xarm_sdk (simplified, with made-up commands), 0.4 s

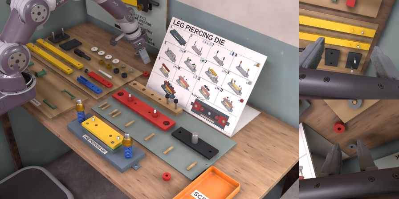R 604 -238 73, 32 -16 -93, 43 90 0, 33. L 371 217 157, 1 0 -100, 0 100 0, 94. Base. Camera -374 -1244 934, 56 56 -61, 71 -71 0
right.set_servo_cartesian([604.3, -237.9, 72.5, -179.8, 21.0, 154.7])
right.set_gripper_position(296)
left.set_servo_cartesian([370.9, 217.3, 156.6, 179.9, 0.4, -179.9])
left.set_gripper_position(850)
base.move(0.0, 0.0, 0.0)

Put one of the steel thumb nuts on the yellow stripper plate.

right.set_servo_cartesian([644.6, -243.5, 55.8, -179.6, 29.7, 141.4])
left.set_servo_cartesian([370.9, 217.5, 156.5, 179.9, 0.4, -179.9])
